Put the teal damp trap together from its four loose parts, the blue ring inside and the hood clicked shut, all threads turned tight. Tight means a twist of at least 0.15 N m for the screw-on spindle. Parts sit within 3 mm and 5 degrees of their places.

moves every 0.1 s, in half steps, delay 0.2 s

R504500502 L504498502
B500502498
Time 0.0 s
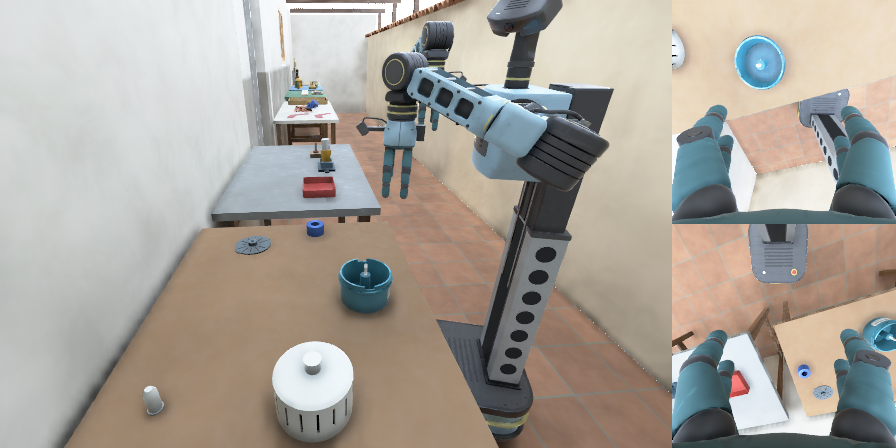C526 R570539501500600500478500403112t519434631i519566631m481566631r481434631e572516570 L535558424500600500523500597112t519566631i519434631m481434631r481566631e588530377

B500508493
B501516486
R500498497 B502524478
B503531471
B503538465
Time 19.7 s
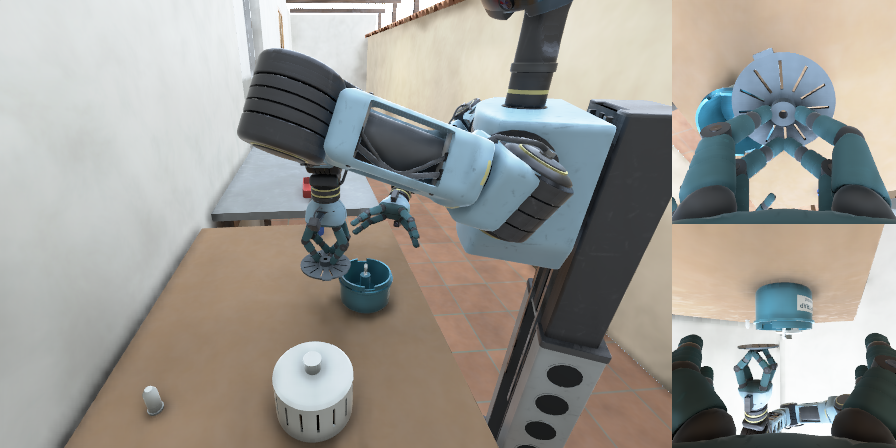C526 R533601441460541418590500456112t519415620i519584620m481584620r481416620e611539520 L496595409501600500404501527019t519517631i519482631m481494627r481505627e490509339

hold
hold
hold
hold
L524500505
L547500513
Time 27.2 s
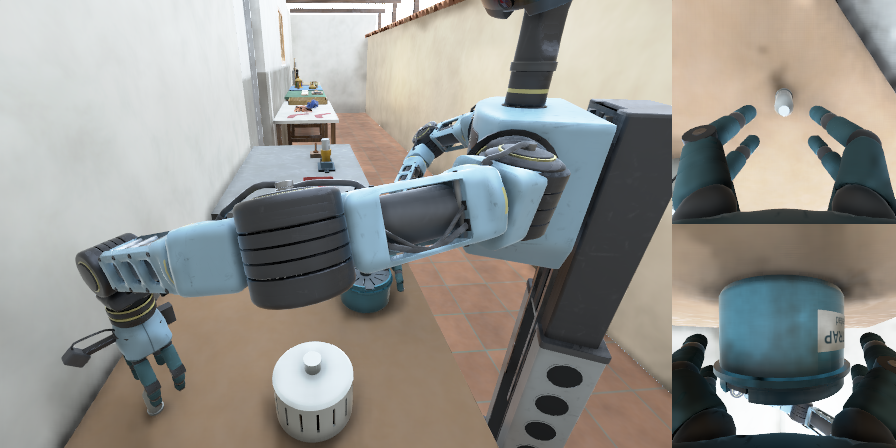C526 R519614413459541418590500456112t519420622i519580622m481580622r481420622e579555514 L427614345500600500427500568051t519532631i519465631m481466631r481534631e492532313

Rt500506504i500496503m500496503r500504503 Lt500488500i500513500m500513500r500487500
Rt500506504i500496503m500496503r500504503 Lt500494500i500512500m500512500r500488500
Rt500505503i500495503m500495503r500505503 Lt500495500i500506500m500506500r500494500
Rt500507503i500495503m500495503r500505503 Lt500497499i500504499m500502499r500498499
Rt500507502i500495503m500495503r500502501 Lt500489496i500514494m500511495r500489495
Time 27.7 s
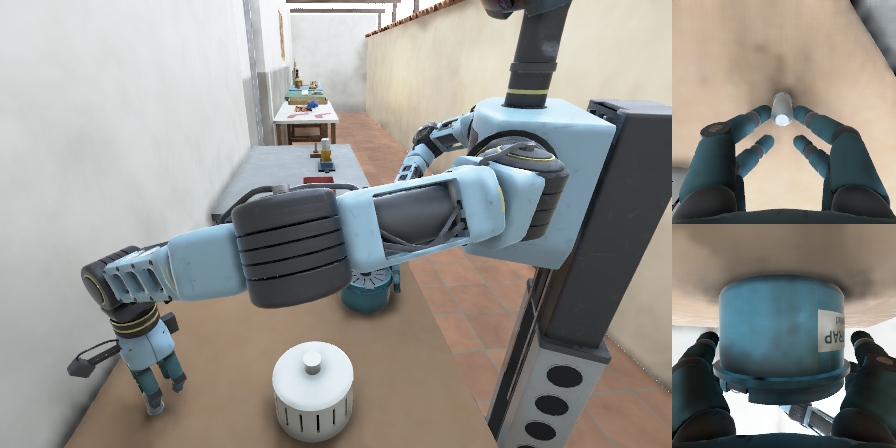C526 R519614413459541418590500456112t519428628i519573627m481573627r481427627e579555514 L427618345500600500427500568019t518516632i519481632m481483632r481517632e491534314

Rt500502501i500495503m500495503r500500499 L506496501t500482492i500526488m500522489r500478489
Rt500498500i500495502m500499500r500499499 L518478511500496500500t500479490i500531484m500525486r500475486
Ri500494501 L535458527500490500500t500479489i500532482m500520488r500480488
Ri500495500r500498499 L562448551500478500500t500480490i500531483m500518489r500482489
R503498500t500504501i500498501m500498501r500499500 L588452572500466500500i500532482
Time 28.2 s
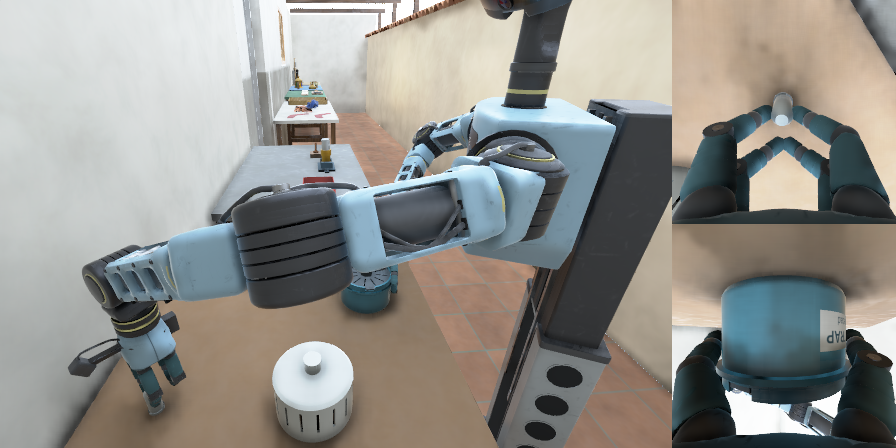C526 R519614413459541418590500456112t519432630i519567631m481570629r481429628e579555514 L428617345500600500427500568016t518514631i519482632m481495627r481505627e492533313

Rt500513504i500486505m500485505r500513505 L606458586500456500500t500480490i500533482m500519488r500481488
Rt500522506i500471506m500471507r500527508 L612462592500448500500
Rt500527505i500459504m500461506r500536507 L613464593502442499500e503474500
L613466593502436499500e497472512
Rt500526505m500465505 L613466593500432497500
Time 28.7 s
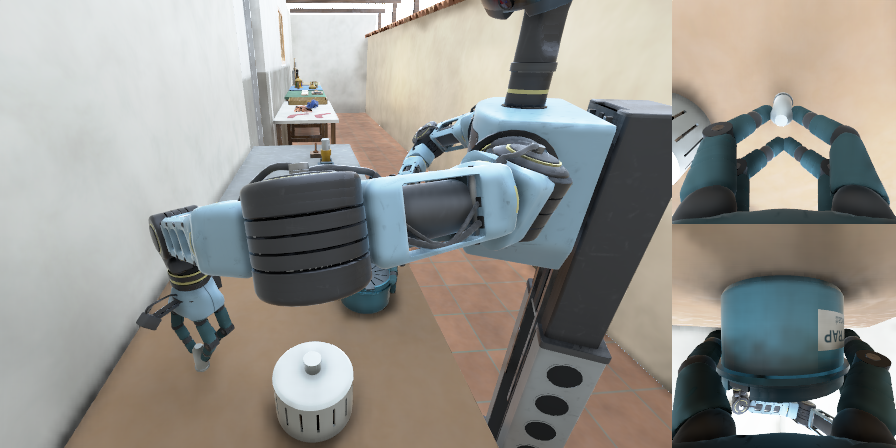C526 R519614413459541418590500456112t519434631i519563632m481566631r481431629e579555514 L446607360499600500412499547015t518513631i519482632m481495627r481505627e495527307

Ri500460503m500465505 L613466593500430497500
Rr500532506 L613466590500428497500
L613466590502430499500
L615468589502432499500e480468564
L616468591502434499500
